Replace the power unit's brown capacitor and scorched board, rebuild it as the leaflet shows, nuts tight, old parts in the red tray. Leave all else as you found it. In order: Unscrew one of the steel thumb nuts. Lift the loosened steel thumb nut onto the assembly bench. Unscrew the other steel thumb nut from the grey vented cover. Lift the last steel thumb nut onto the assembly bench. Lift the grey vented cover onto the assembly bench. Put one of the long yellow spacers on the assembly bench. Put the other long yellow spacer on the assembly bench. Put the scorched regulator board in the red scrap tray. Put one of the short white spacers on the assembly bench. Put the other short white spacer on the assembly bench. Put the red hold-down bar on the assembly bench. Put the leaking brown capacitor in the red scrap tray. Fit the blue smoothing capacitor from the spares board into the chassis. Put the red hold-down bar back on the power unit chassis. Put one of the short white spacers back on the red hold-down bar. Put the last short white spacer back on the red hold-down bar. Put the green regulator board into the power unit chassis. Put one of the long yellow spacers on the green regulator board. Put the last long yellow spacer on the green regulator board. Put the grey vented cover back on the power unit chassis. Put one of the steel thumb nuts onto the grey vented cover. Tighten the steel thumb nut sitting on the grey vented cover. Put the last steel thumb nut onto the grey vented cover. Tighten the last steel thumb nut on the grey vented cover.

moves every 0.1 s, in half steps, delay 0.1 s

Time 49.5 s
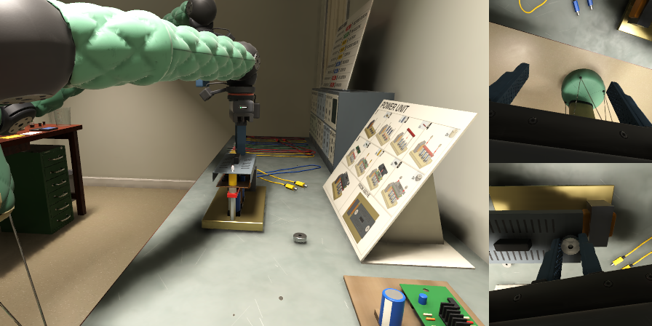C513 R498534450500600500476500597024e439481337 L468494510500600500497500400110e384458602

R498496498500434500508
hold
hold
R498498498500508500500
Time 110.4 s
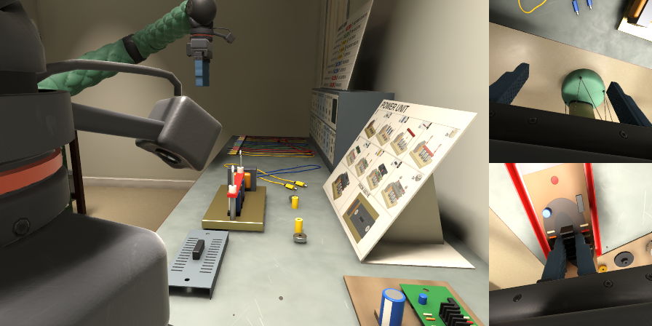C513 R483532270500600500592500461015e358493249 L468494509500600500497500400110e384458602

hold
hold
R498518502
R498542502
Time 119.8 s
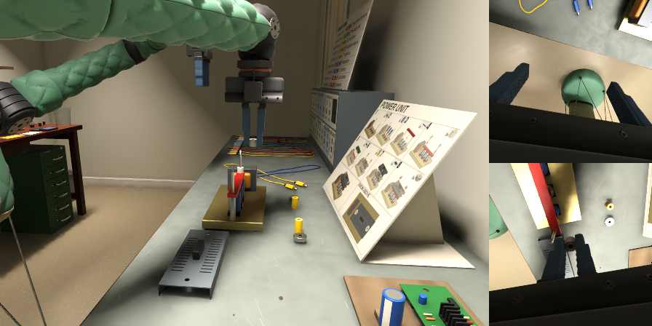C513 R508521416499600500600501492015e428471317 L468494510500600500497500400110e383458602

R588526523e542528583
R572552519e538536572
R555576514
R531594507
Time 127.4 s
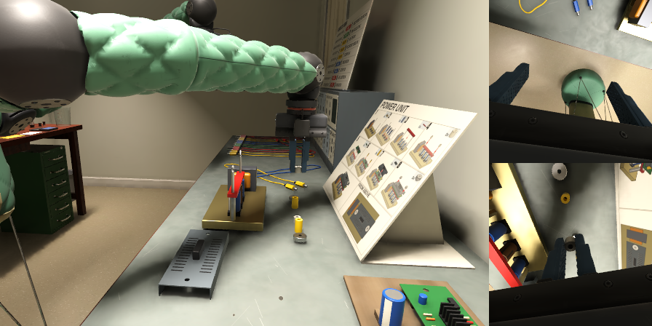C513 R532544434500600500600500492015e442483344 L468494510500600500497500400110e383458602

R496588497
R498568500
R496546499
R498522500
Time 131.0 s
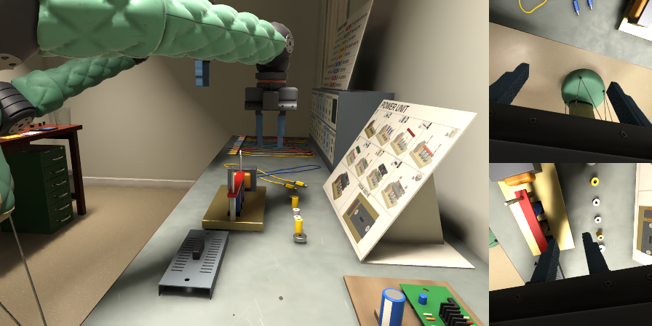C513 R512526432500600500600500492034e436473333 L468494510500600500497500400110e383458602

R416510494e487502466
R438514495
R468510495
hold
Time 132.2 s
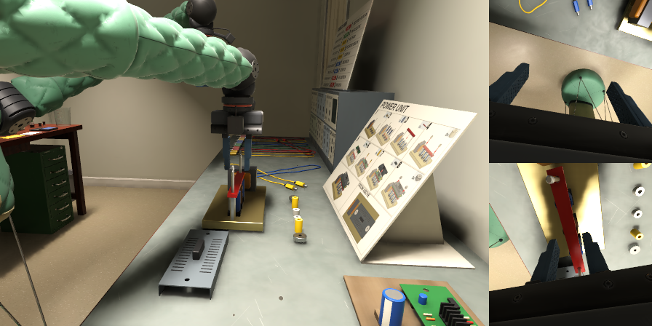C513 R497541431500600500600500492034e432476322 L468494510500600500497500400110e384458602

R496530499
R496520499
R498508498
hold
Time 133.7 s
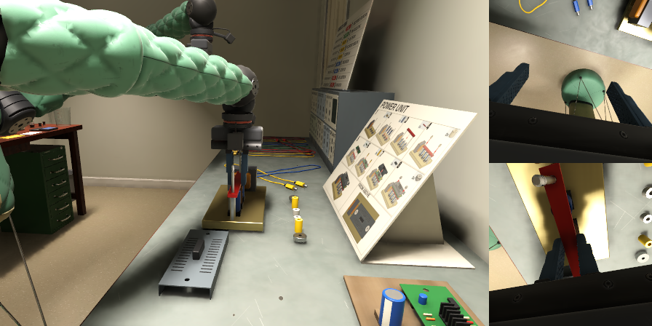C513 R497547431500600500600500491019e433479322 L468494510500600500497500400110e383458602

R496432497
R496422497
R498412498e496468514
R499414494e494468511
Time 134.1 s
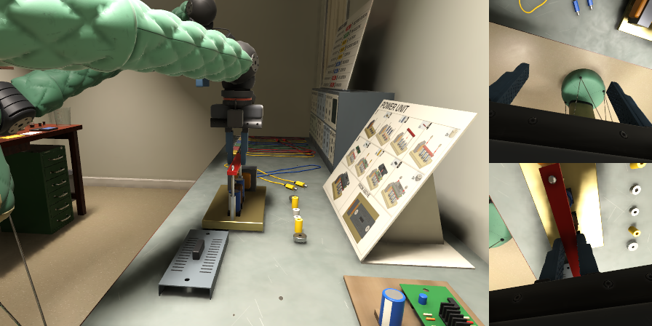C513 R497534431500600500600500491019e432475322 L468494510500600500497500400110e383458602

R502426462e486478486
R505444424e478492460
R507468396e471506439
R509488386e469514435
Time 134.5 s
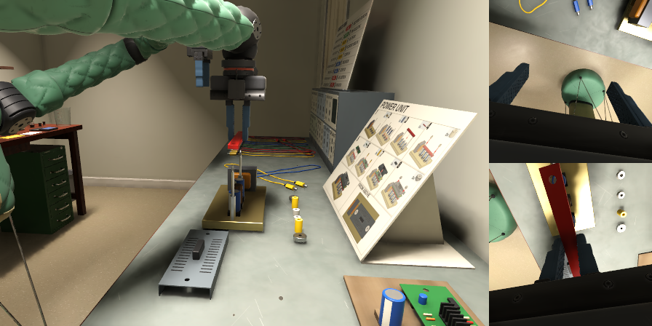C513 R498520418500600500600500491019e425469313 L468494510500600500497500400110e384458602

R509496384e467518434
R509498386500500500500e469522439
R509506384e467526438
R508520390e470528445
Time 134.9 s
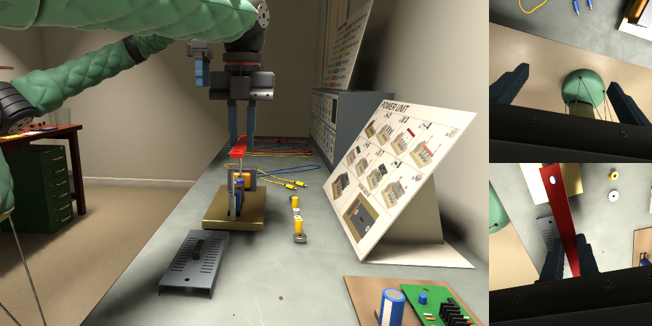C513 R500520394500600500600500491019e417472298 L468494510500600500497500400110e383458602

R508546404e477538452
R505572422e485548461
R503596452e497552477
R500608476e506552489
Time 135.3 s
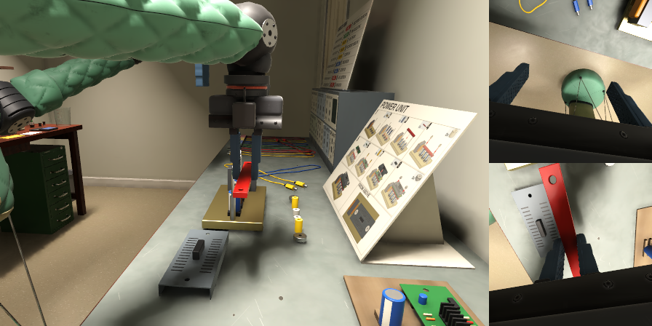C513 R502532378500600500600500491019e412477290 L468494510500600500497500400110e383458602

R499610492e512550498
R498606498
R498600500
R498582500
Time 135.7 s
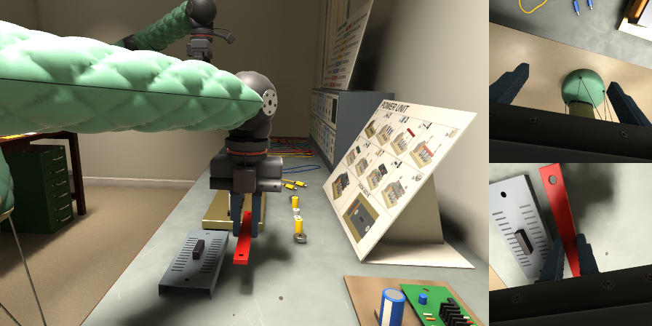C513 R502558376500600500600500491019e413489287 L468494510500600500497500400110e383458602

R498552500
R498526500
R498510500
R496510499
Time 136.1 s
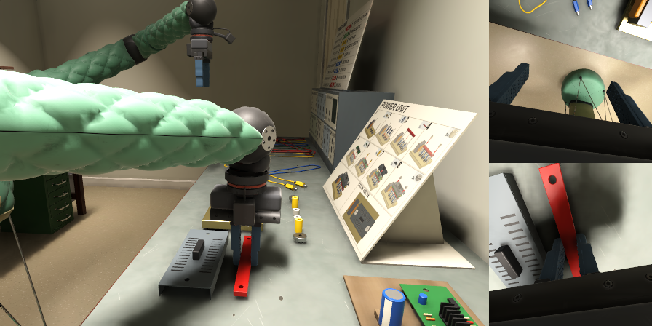C513 R502566376500600500600500491019e414493287 L468494510500600500497500400110e383458602

hold
hold
hold
R498498498500498498515
hold
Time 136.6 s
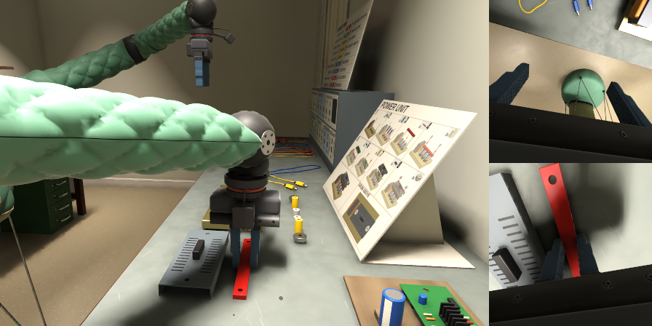C513 R502567376500600500600500491019e414494287 L468494510500600500497500400110e383458602

R498498498500500500500
hold
hold
R498498500
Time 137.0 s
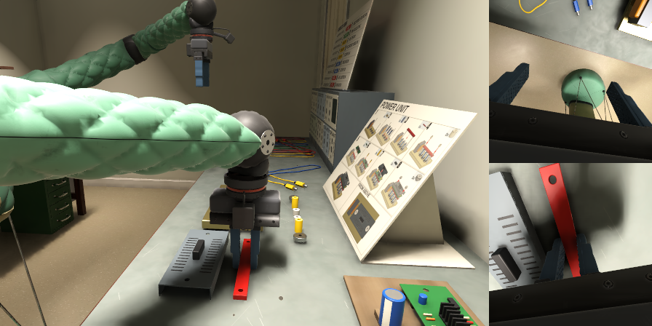C513 R502567376500600500600500491019e414494287 L468494510500600500497500400110e383458602

hold
hold
hold
hold
R498486500 L518514476490500501460
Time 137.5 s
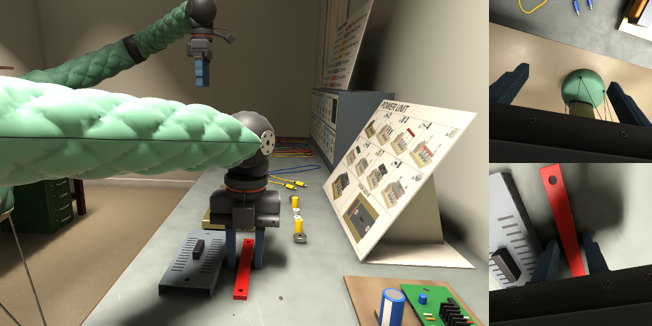C513 R502567376500600500600500491034e414494287 L468494510500600500497500400110e383458602

R498472500 L537534453478502501460
R500456498e505484509 L554550435467502503460
R498442498500500500506e503478508 L559554428463502503460
R498414500e501470508 L562556424461502502460
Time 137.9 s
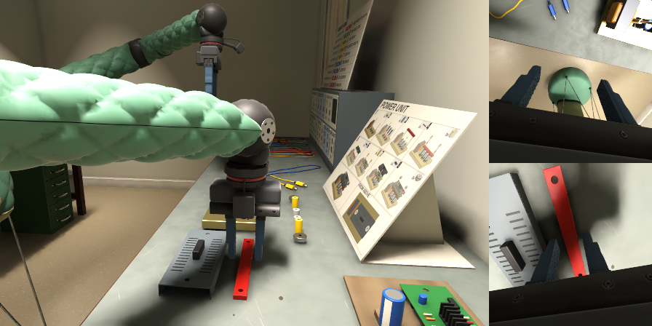C513 R502561376500600500600500491034e413492287 L477502500498598483496483402071e389462600

R498396502e502464512 L562554424462502500460
R496384512e505458519 L560554424462502500460
R494392527e512458528 L558558424462502500474
R492410553 L552562425462502500500
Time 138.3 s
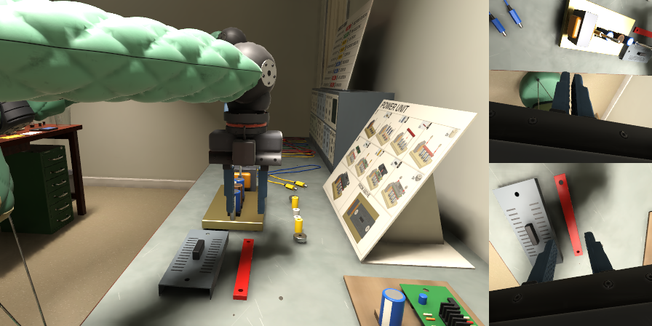C513 R502540378500600500600500491040e412483287 L490514484496590457495457410000e400471596

R491426577 L543568426462502500500e554572476
R490452596 L531576430461502502500e545578480
R488474605 L518576434464502501500e541582482
R486490609 L508570443474500500500e535574483
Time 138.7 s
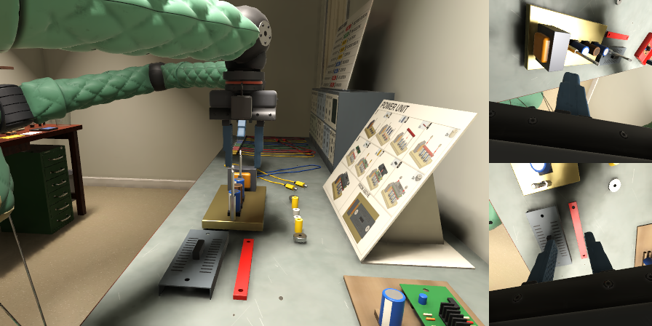C513 R500527395500600500600500491040e417474297 L499530469494575435494434425000e409485592

R486494611 L501560454484500500500e529552482
R486498609 L496538473
R486502607 L496522485
R489510587 L499508496
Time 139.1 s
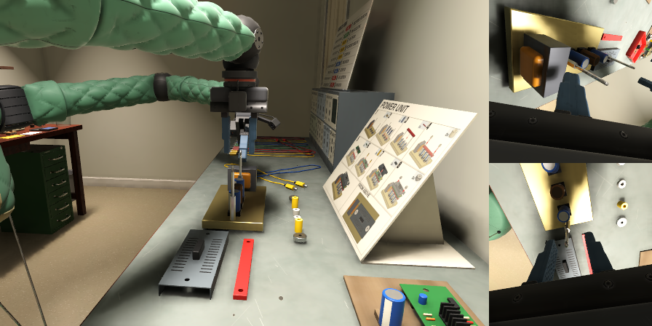C513 R498526419500600500600500491040e426471312 L499541461493568427494427432000e413494590

R490512565 L498502498
R495508532e517508533
R497500508
hold
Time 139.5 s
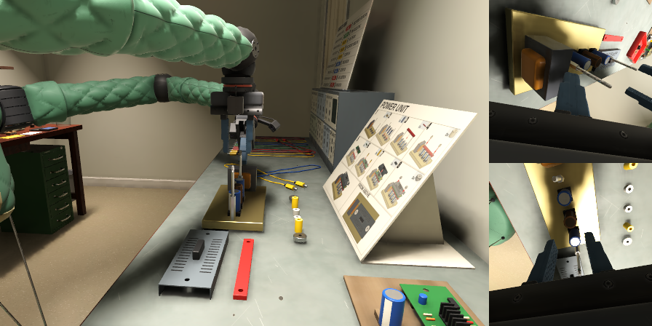C513 R497529431500600500600500491040e431471322 L500542461494568427494427432000e414495590

hold
hold
hold
L496496497
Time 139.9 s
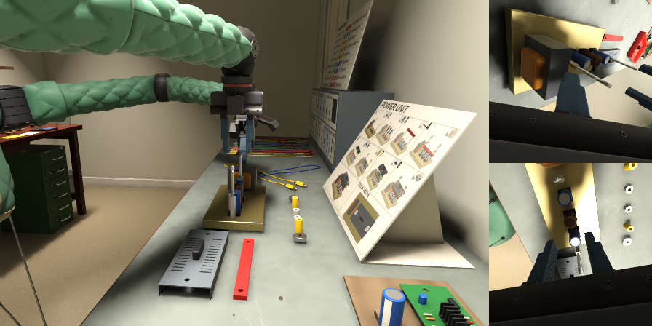C513 R497529431500600500600500491040e431471322 L500542461494568427494427432000e413495590

L496494497
hold
hold
hold
R498518500 L499504496
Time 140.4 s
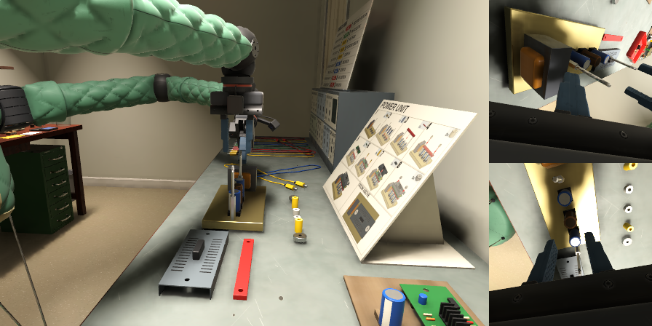C513 R497529431500600500600500491040e431471322 L499542461494568427494427432000e413495590

R498542500 L497510492
R498568498 L497512492
R498576498 L499508494
R496574497 L499506496
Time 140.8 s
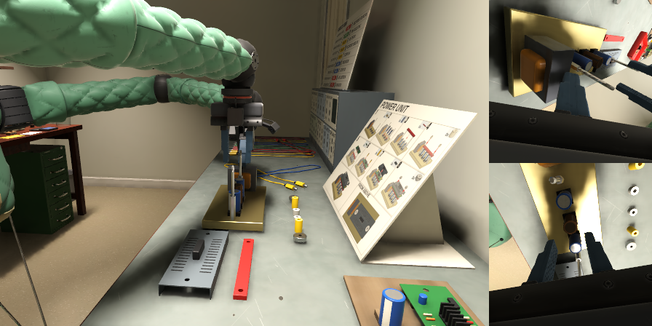C513 R497537431500600500600500491040e432475322 L499544460494568427494427432000e414496590

R496558499e513536508 L497508495
R498538498e511526510 L497516493500500500500
R500522498e509520509 L497522492
R500510498e507514509 L498524490
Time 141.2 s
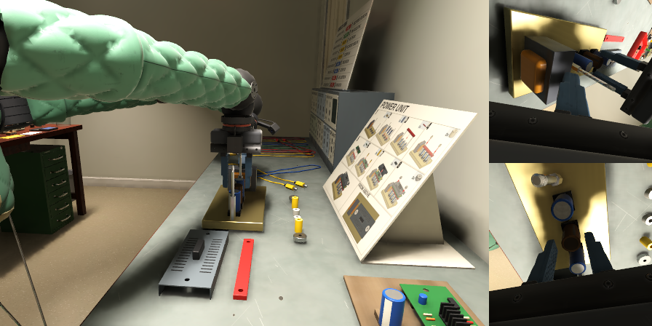C513 R497550431500600500600500491040e434481322 L499544460494568427494427432000e414497590

hold
hold
R500496498500500500460
hold
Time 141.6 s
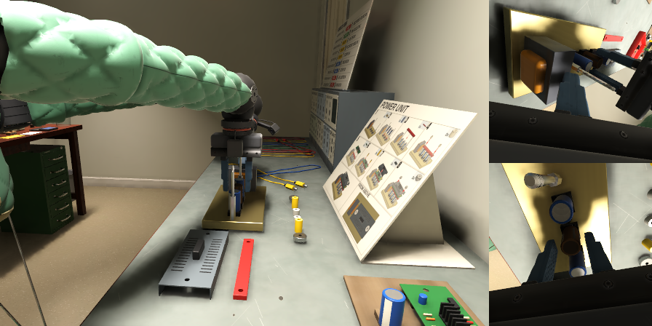C513 R497552431500600500600500491040e434482322 L499544460494567426494426433000e414497590

hold
hold
R498498498
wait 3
R498490498
R498482498
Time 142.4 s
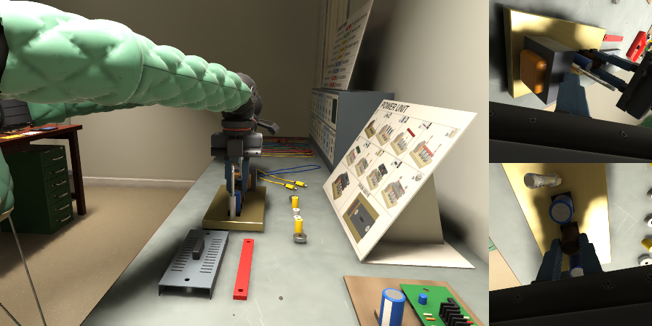C513 R497552431500600500600500491024e434482322 L499544460494567426494426433000e414497590

R498474498
R498468498
R498468498
R498474500
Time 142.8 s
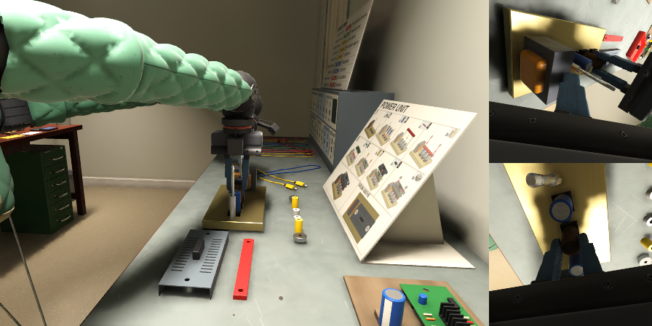C513 R497549431500600500600500491024e434482322 L499544460494567426494426433000e414497590

L498524490
hold
hold
hold
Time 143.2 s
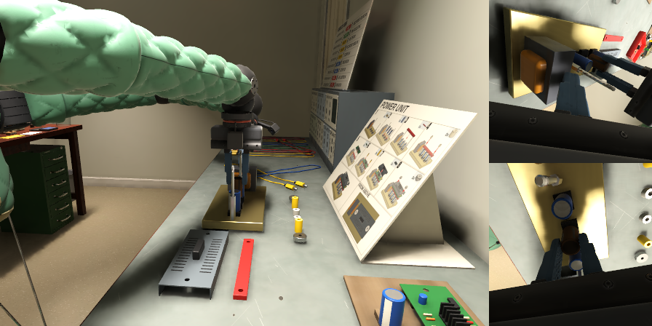C513 R497548431500600500600500491024e433480322 L499544460494567426494426433000e414497590

R498500498
hold
hold
hold
R498466498 L497512493
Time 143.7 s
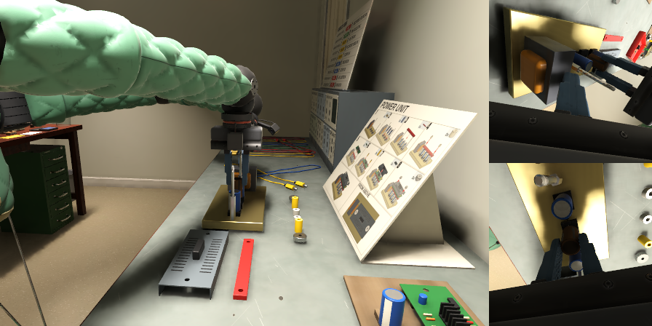C513 R497548431500600500600500491024e433480322 L499544460494567426494426433000e414497590

R498432498 L498500498
R498400498 L497480504e505488493
R496390499 L498456512
R494380499e493452517 L495430532510498498500
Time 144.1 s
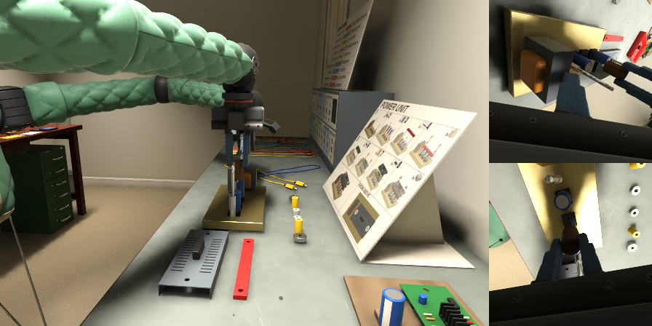C513 R497534431500600500600500491024e432475322 L500542460493568427494427432000e414496590

R493388491e492458513 L491422549520498499540
R495420455500502500500e484478484 L485420560529500498540
R498456415502506500500e475498450 L478424564535498499540
R498484389502508500500e470514431 L469430562536498499540
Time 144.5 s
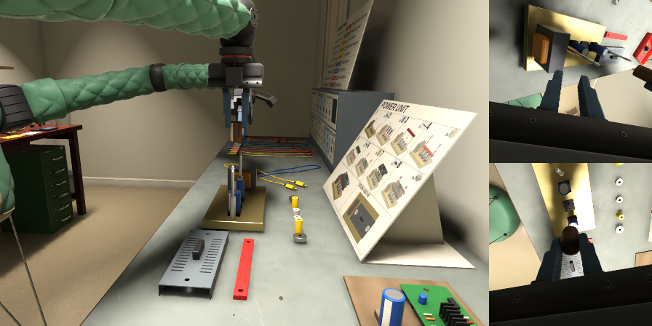C513 R496514425500600500600500490024e428465320 L498527472495578438494438422034e409485592

R497494384500506500500e468516433 L458436563537498497540
R497498386500506500500e465518434 L447442569537498497540
R494496390500506500500e465518436 L439444570536498499528
R494496388498506500500e463518438 L435448567536500499500
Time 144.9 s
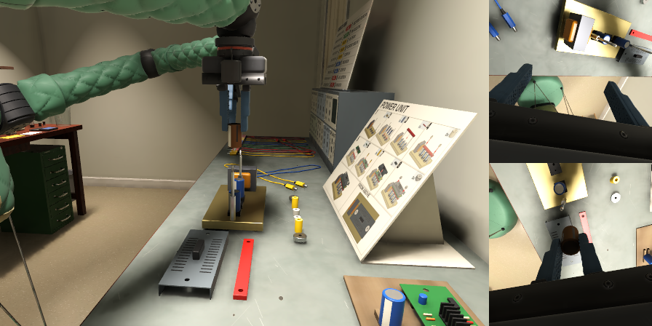C513 R496513401500600501599500485024e419467303 L489514486497592460495460408110e400472596

R497498386498508500500 L436450565537500497500
R497500384500508502500 L433450567539498498500
R497500386500506502500 L434450563536498499500
R495498386500506500500e459520449 L443454556533498499500e473468504
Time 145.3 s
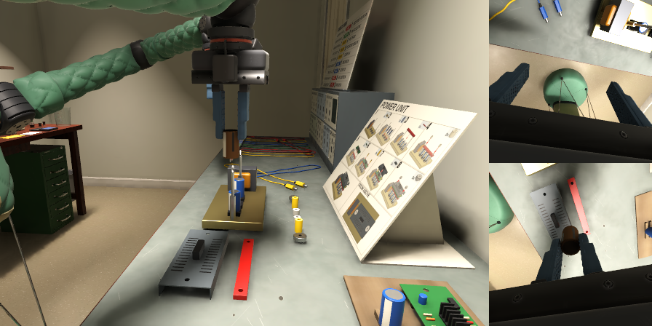C513 R496513378500600500598500480024e409470289 L475503500500599485496485401110e391463600

R495498384500508500500e457516451 L455462548526498500500
R494498388500508500500e460518456 L472478526516500500500
R496498390500506500500e463520460 L489492508
R498498391500506500500e463522462
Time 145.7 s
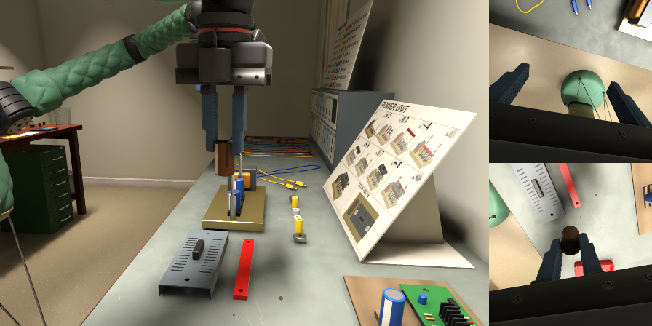C513 R495513354500600501597500475024e397473276 L468497508500600501497501400110e384458602

R497498386498506500500e461520464
R495496384498506500500e464518468
R494494388500506500500e466518471
R496496390500508500500e471518476
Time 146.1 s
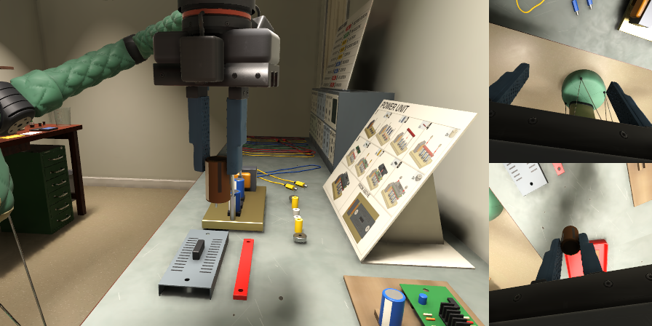C513 R495513327500600501596500471024e385478266 L468497508500600501497501400110e384458602

R496500388498508500500e473518478 L498498500
R496510392498506500500e477520480
R497522396500506500500e475522480
R497548411500508500500
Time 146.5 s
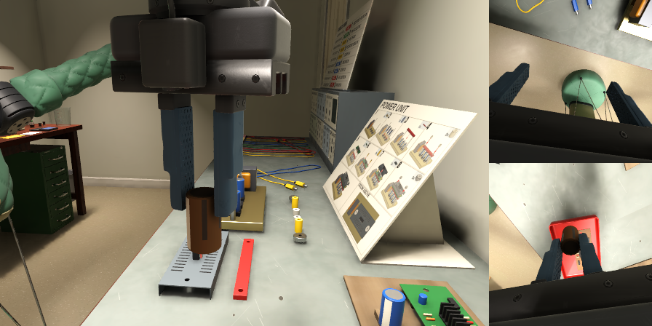C513 R494515306500600501594500466024e379481261 L468497508500600501497501400110e384458601

R496570433
R496574461498506500500
R498564484
R498534498
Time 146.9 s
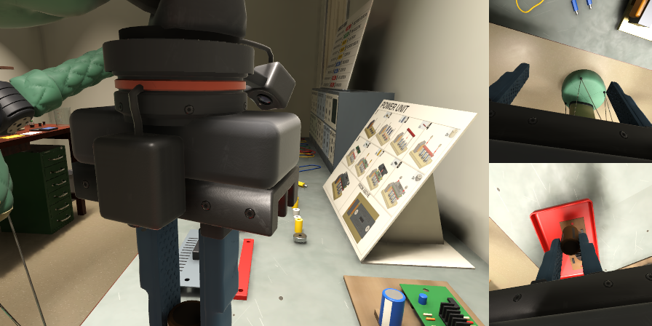C513 R494529293500600501592501462024e373488256 L468497508500600501497501400110e384458601

R498510502
hold
hold
hold
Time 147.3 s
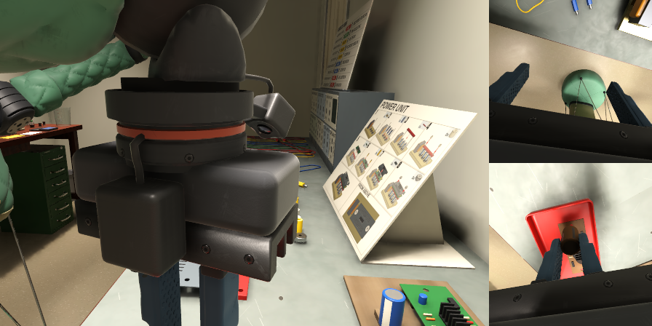C513 R494532293500600500592500462024e373489256 L468497508500600501497501400110e384458601

hold
R497494504
R497492506 L497498504
L497498506
hold
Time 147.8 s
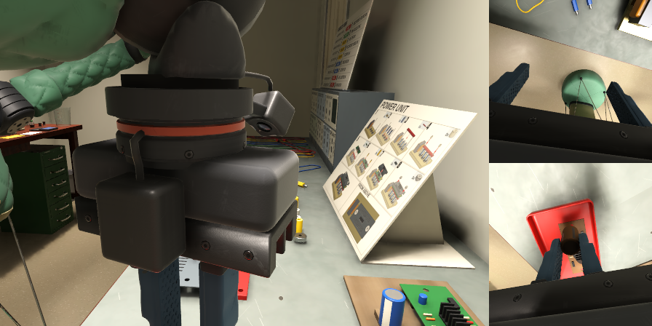C513 R494532293500600500592500462024e373489256 L468497508500600501497501400110e384458602

hold
hold
R497520504
R497548506e512512504
R497572504e508520501
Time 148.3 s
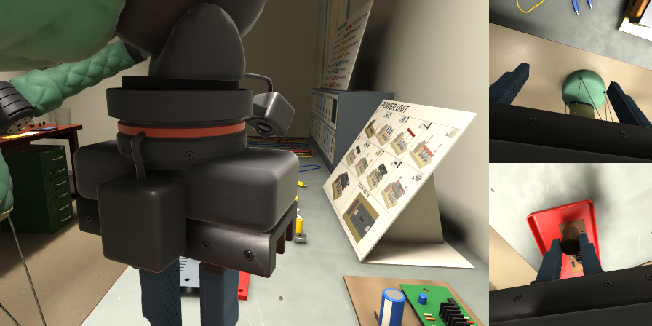C513 R494534293500600500592500462024e373490256 L468497508500600501497501400110e384458602

R499582504e510526501
R498576502e516524504
R498556502
R497532504
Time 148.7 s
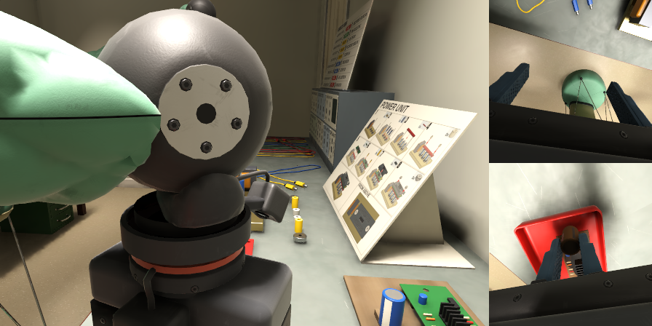C513 R494551294500600500592501462024e373494255 L468497508500600501497501400110e384458602

R497516504
R498510502 L498498502
R498510502
R500504502
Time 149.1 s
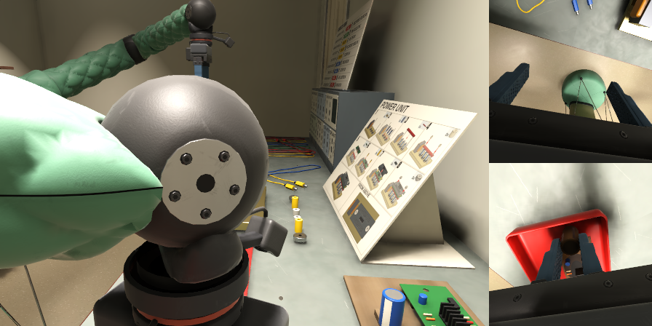C513 R494556294500600500592500462024e373496255 L468497508500600501497501400110e384459602

hold
hold
R498498502500502498516
hold
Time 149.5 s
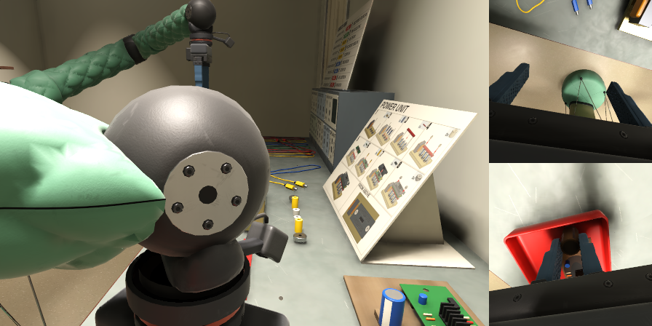C513 R494557294500600500592500461024e373496255 L468497508500600501497501400110e384459601

R498498502500500500500
hold
hold
hold
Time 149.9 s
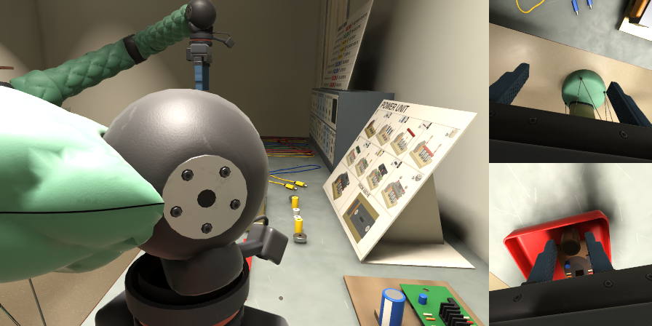C513 R494558294500600500592500461040e373497255 L468497508500600501497501400110e384459601

hold
hold
R500470502500496500500
R505444507500492500500
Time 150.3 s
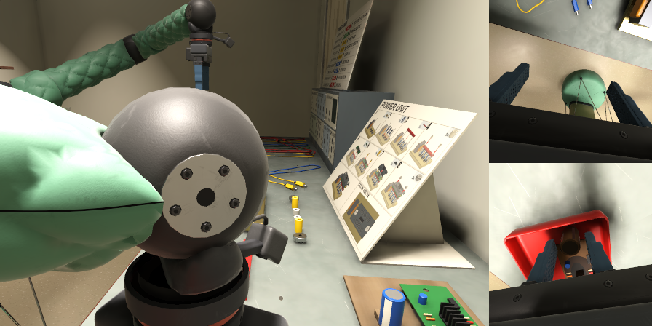C513 R494557294500600500592500461040e373497255 L468497508500600501497501400110e384459602

R523430524500490500500
R543438541500488500500
R563458556500488500500e580474550
R572484563500488500500e587480557
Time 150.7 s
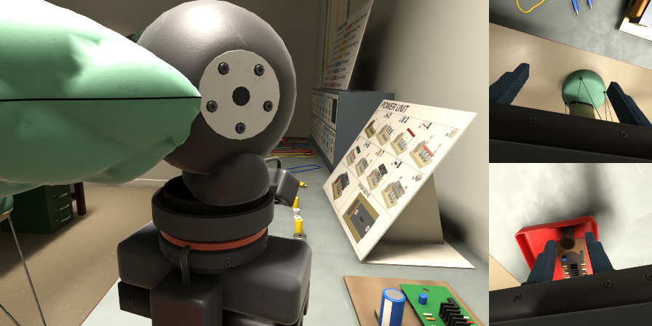C513 R499546298500600501595500468040e378493258 L468497508500600501497501400110e384459602

R575496566498488500500
R575498566498486498500
R575494566500486498500
R573496565500488498500
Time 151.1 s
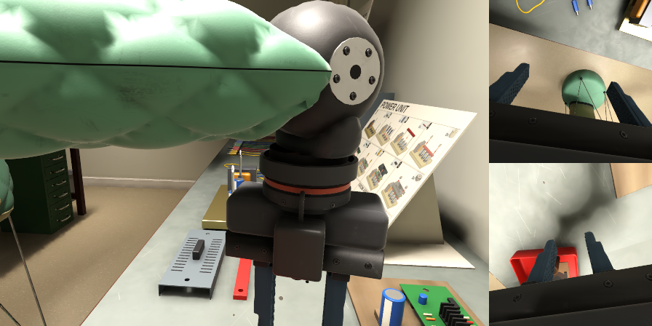C513 R517544313500600500598500478040e398489273 L468498508500600501497501400110e384458602

R575496568500488498500
R573496565500488500500
R575496566498486500500e587500596
R574496563498488498500
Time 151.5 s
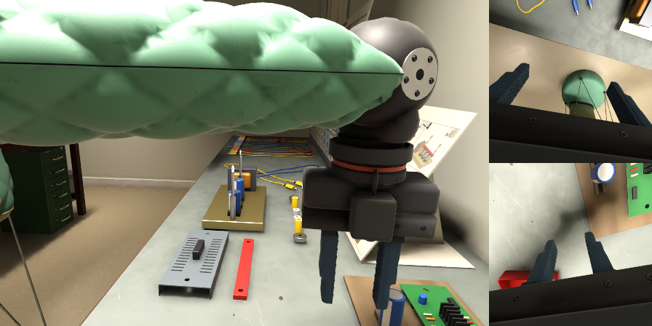C513 R533544327499600501599501487040e414489288 L468498508500600501497501400110e384458602

R566496558500492498500
R552496546
R529498524
hold
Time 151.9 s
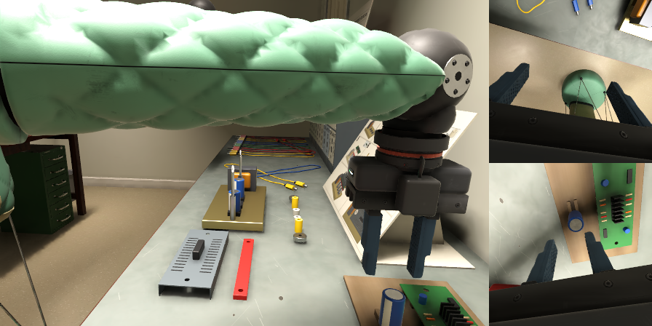C513 R545544337499600501600501492040e423489300 L468498509500600501497501400110e384458602

hold
R496496497
hold
hold
